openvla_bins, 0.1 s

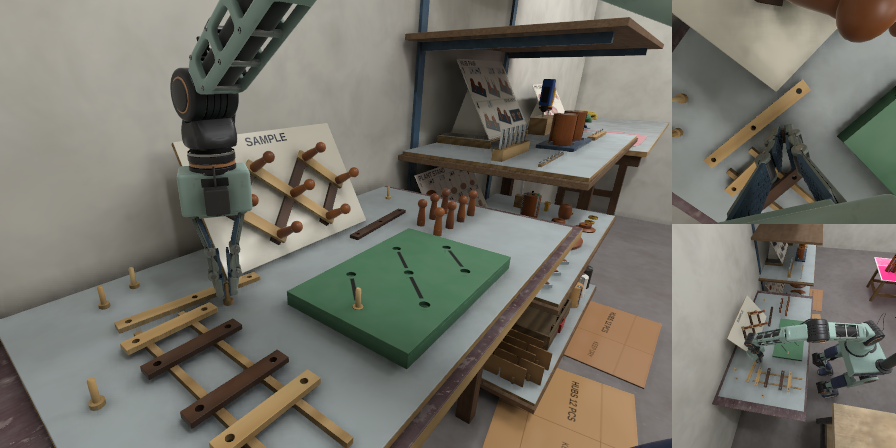R -173 91 611, 0 93 36, 95 -11 30, 7. Base. Camera 1073, 0 -93 -36

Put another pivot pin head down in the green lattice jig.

129 127 127 128 128 128 0 128 128 128
